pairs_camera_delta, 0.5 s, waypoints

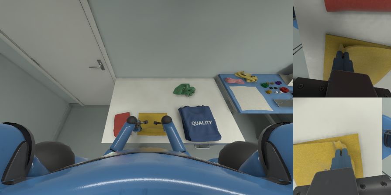R 175 286 891, 14 53 83, 0 84 -54, 3. L -60 287 892, 20 52 83, 0 -85 53, 4. Base. Head 0 57. Camera 1757, 0 -54 -84

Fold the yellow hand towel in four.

R: position x=+2 y=+7 z=+6 rotation rx=+0.1 ry=-1.5 rz=+1.0 grip=-3 | L: position x=-1 y=+5 z=+7 rotation rx=-0.7 ry=-0.8 rz=+0.5 grip=-3 | base forward=+0 left=+0 turn_left=+0.0 | head pan=+0.2 tilt=+0.0
